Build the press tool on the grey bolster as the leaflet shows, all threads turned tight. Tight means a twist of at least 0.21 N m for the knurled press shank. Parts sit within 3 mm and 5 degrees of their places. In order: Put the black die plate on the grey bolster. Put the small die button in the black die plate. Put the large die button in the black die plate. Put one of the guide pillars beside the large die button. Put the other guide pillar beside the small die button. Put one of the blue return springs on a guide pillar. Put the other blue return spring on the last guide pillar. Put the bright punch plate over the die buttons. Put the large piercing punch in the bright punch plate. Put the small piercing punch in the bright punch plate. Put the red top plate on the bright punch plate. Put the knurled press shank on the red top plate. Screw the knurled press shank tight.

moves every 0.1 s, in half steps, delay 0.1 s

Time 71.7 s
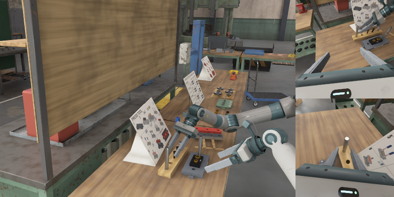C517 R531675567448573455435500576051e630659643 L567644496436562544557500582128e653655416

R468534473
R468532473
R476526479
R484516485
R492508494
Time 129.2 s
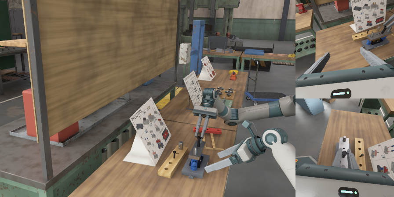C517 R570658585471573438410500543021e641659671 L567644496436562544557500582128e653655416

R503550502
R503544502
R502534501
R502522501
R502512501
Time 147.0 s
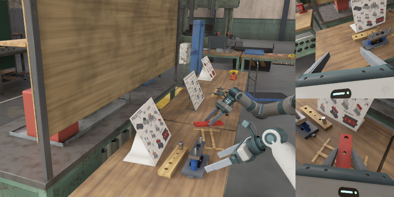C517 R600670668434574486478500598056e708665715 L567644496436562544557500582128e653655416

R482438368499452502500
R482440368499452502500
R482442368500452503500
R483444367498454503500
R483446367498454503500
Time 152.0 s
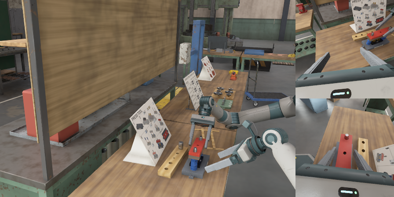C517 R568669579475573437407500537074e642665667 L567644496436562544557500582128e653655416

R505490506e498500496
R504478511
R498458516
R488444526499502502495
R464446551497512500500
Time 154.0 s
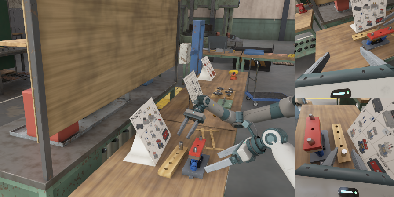C517 R554674621449567446427500569056e658670684 L567644496436562544557500582128e653655416

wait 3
R502498501
hold
hold
R498510496
R495524494
R490546487
R486556485
R488556483
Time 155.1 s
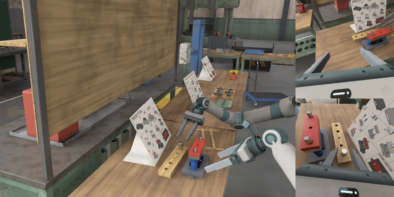C517 R552678620449567446427500569056e658671683 L567644496436562544557500582128e653655416

R490544487
R495526494
hold
hold
hold
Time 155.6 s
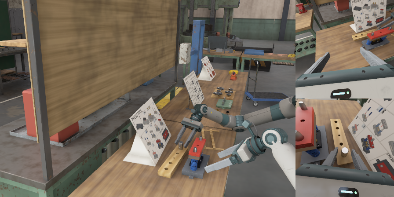C517 R550687618449567446427500569056e658675680 L567644496436562544557500582128e653655416

R503498500500500500460
R503498500500500500460
R503496500500500500462
hold
hold
hold
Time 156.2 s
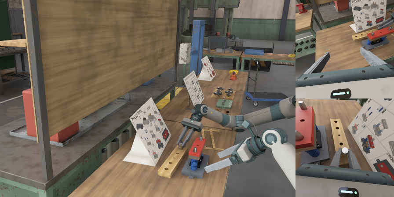C517 R550687617449567446427500569027e658675680 L567644496436562544557500582128e653655416

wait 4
R503484502
R503470502
R503450502
R504432498e478476496
R509414479e469470491
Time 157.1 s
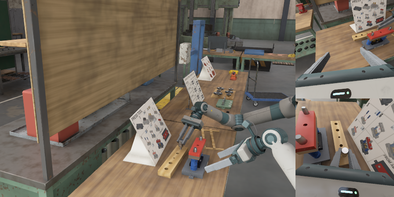C517 R550682617449567446428500569027e657673681 L567644496436562544557500582128e653655416

R514400455
R520398430
R524398415
R528404403
R530408397
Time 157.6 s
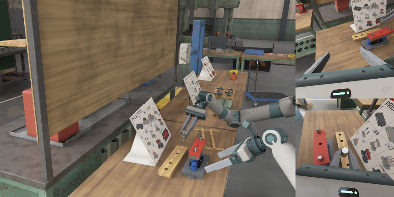C517 R553661605449567447428500569027e649665677 L567644496436562544557500582128e653656416

R531414393
R535424394
R537450405e461484443
R538480421
R532506451497500500500
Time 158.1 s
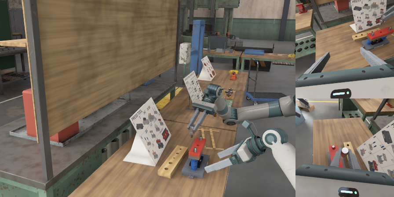C517 R560646583449567447428500569027e638657667 L567644496436562544557500582128e653655416

R522518481
R511516498
hold
hold
hold
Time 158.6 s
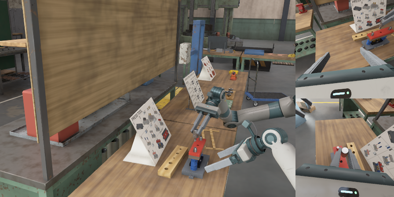C517 R563649579449567446428500569027e638660664 L567644496436562544557500582128e652656416

R504496501
hold
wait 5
R512500507
R523504513
R529514515
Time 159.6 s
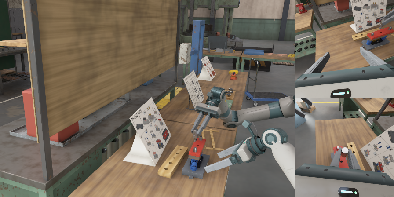C517 R563649578449567446428500569027e638661664 L567644496436562544557500582128e652656416

R528524513
R518528509
R511526506
R506522502
R503518502
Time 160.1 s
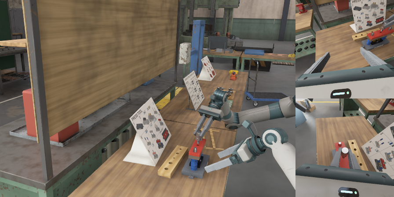C517 R568655581449567446428500569027e642666667 L567644496436562544557500582128e653656416

hold
hold
hold
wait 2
R503504500
R503510500
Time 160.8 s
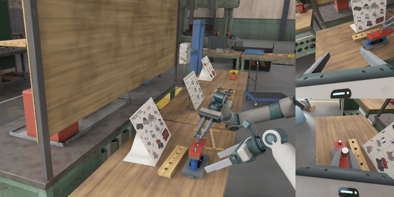C517 R568657581449567446428500569027e643667667 L567644496436562544557500582128e652656416

R502514501
R503512502
R503506502
hold
R503498502
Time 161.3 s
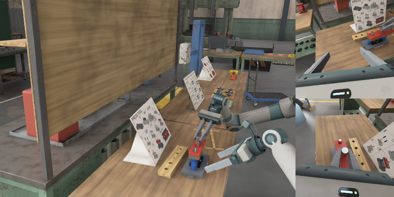C517 R568660581449567446428500569027e644668667 L567644496436562544557500582128e652656416

hold
hold
R503498502500500500525
hold
hold
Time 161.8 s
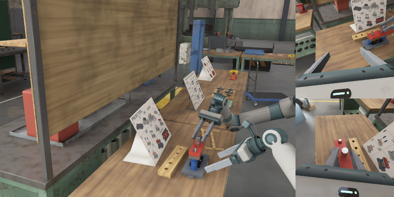C517 R568660581449567446428500569052e644668667 L567644496436562544557500582128e652656416

R502498501
R502498501501500498500
R502498501504498498500
R504500501509494494500
R504500501516488492500
R504502501524484488500
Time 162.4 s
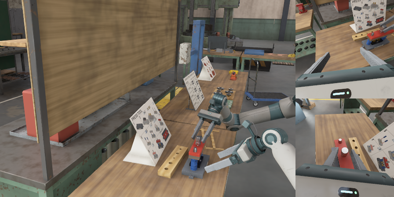C517 R568660581451570448426499568052e642665667 L567644496436562544557500582128e653656416

R504504501531480483500
R504504501535478481500
R506502502535476481500
R508500503535476481500
R508500503536476479500e458404473
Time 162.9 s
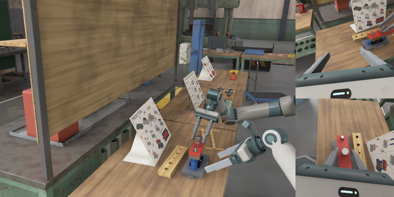C517 R568661580466584458417495556052e634654663 L567644496436562544557500582128e653656416

R506500505537476481500e460384480
R505500506537476481500e464378478
R505498506535478481500e467380467
R505498506535478481500e471384458
R505496506533478483500e475392451
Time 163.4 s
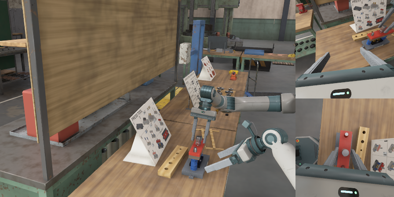C517 R569662581486597478408495539052e626631657 L567644496436562544557500582128e653655416

R504496508529480485500e480408447
R502496507524484488500e485428451
R502496507517490491500
R502498504511494496500e493470472
hold
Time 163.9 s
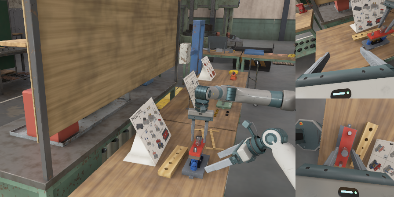C517 R569662582499600498403500525052e622612648 L567644496436562544557500582128e653655416

hold
hold
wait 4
R503500502
hold
hold
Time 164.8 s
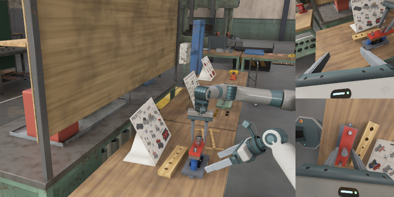C517 R569662582500600500403500524052e622610647 L567644496436562544557500582128e653655416

hold
hold
R504498501500500500460
R504498501500500500460
R503498502500500500460
hold
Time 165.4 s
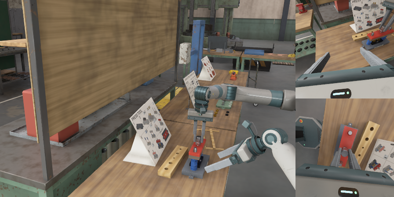C517 R569662582500600500403500524027e622610647 L567644496436562544557500582128e653655416

R503498502500506500500
R502498501500544500500
R502498501500588500500
R502498501500620500500
R502498501500632500500
R502498501500636500500
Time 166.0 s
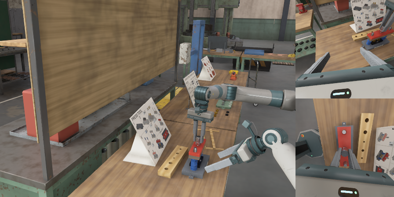C517 R569662582500600500421500561027e622610647 L567644496436562544557500582128e653655416

R502498501500636500500
R502498501500636500500
R503498502500636500500
R503498502500636500500
R503498502500636500500
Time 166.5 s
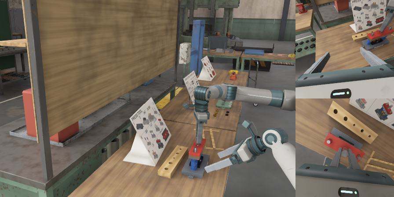C517 R569662582500600500510500599027e622610647 L567644496436562544557500582128e653655416

R503498502500636500500
R503498502500636500500
R503498502500636500500
R503498502500636500500
R503500502500636500500
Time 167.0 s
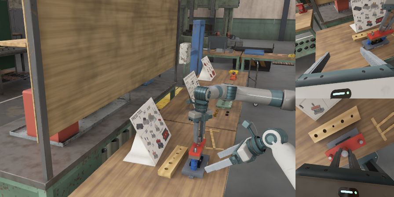C517 R569662582500600500590500543027e622610647 L567644496436562544557500582128e653655416

R503500502500628500500
R503498502500590500500
R503498502500548500517
hold
hold
